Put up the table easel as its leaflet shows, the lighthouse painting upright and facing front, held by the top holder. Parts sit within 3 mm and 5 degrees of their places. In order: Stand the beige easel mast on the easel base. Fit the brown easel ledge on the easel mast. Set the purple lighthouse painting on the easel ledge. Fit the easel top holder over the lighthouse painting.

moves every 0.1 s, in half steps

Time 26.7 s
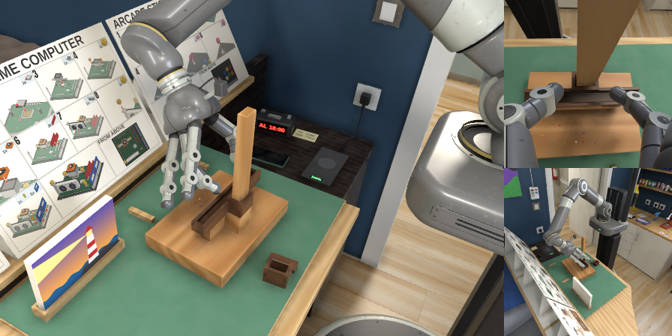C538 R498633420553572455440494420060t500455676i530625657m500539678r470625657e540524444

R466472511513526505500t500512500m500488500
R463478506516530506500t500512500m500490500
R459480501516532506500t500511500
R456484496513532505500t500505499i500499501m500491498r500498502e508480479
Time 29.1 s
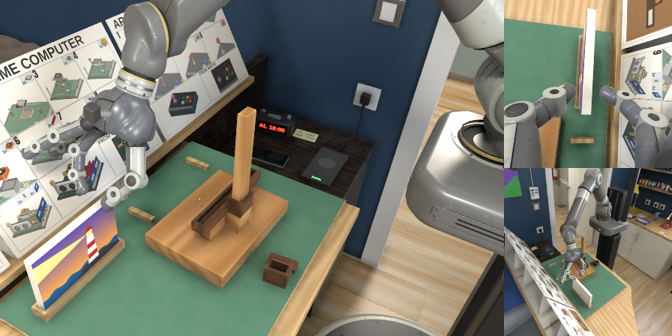C538 R446630398467585460412488546031t500472676i530625657m500526678r470625657e547509422

hold
hold
hold
R499506498
R498512496
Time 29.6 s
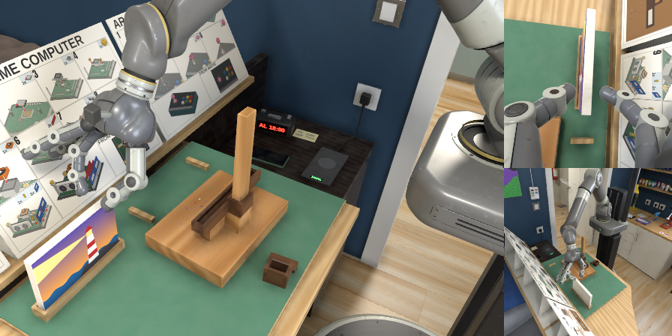C538 R446630398467585460412488546031t500472676i530625657m500526678r470625657e546510422

R495522494
R491528491
R491532491
R492530493
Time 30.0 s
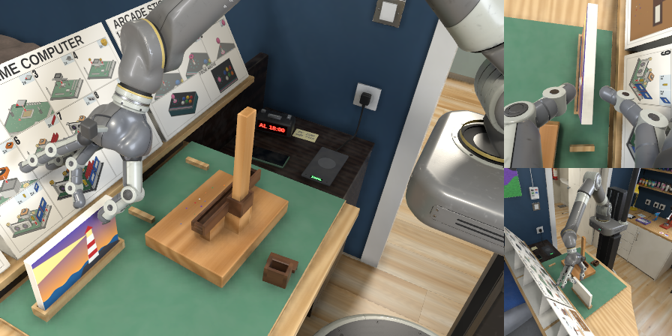C538 R445636396467585459412488546031t500472676i530625657m500526678r470625657e543513422

R495524494
R498520495498502501500t500504500m500496500
R498512496t500505500
Rm500496500
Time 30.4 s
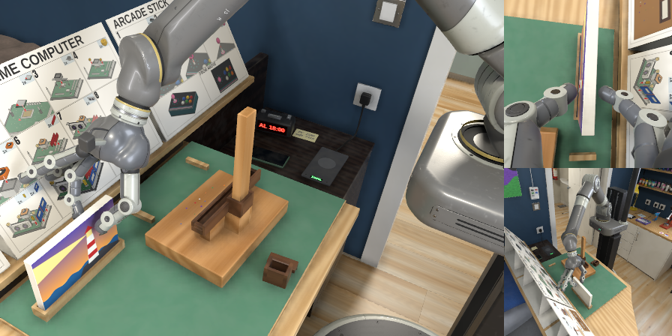C538 R444641395467585459412488547027t500474676i530625657m500524678r470625657e540516423

R500500500t500505500m500496500
Rt500505500m500496500
Rm500496500
Rt500505500m500496500
